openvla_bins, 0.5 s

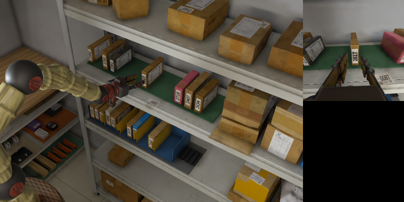R -70 -96 1644, 55 -26 79, 81 39 -44, 37. Base. Camera 1483, 0 -75 -67

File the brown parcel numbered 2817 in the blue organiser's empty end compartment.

150 119 154 129 124 125 71 128 128 128
